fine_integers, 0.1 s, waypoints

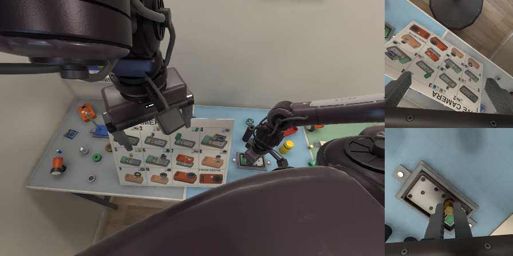R 260 -369 42, 0 0 -100, -26 97 0, 13. L 304 -49 428, 0 0 -100, 0 100 0, 110. Base. Camera 117 -33 715, 49 -23 -84, -43 -90 0
25966,-36864,4167,4062,-31103,-8,1251,30376,-4850,42766,-7,-31394,-40,11000,0,0,0

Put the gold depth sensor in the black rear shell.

25998,-36830,3949,4018,-31104,45,284,30303,-4867,42786,-6,-31406,-23,11000,105,40,2
